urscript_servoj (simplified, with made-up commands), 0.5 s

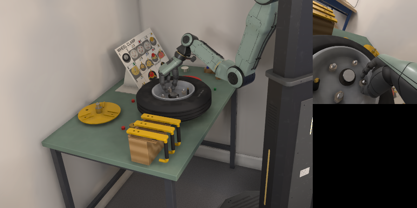R joints -12 13 97 33 -92 -58, 543 216 847, 0 0 -100, 25 97 0, 8, tips 11 37 149, 31 75 150, 8 54 84, -13 50 74. Torso joints 669. Base. Camera -956 907 1647, 82 -33 -47, -42 -91 -8
servoj([-0.2007, 0.2232, 1.6990, 0.5746, -1.5998, -1.0082])
rq_move(236)
set_thumb([0.011, 0.037, 0.149])
set_index([0.031, 0.075, 0.150])
set_middle([0.008, 0.054, 0.084])
set_ring([-0.013, 0.050, 0.074])
set_torso([0.669])
set_base([0.000, 0.000, 0.0000])

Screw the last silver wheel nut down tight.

rq_move(255)
set_thumb([0.016, 0.053, 0.147])
set_index([0.031, 0.060, 0.147])
set_middle([0.008, 0.054, 0.083])
set_ring([-0.014, 0.050, 0.074])
set_base([0.000, 0.000, 0.0001])
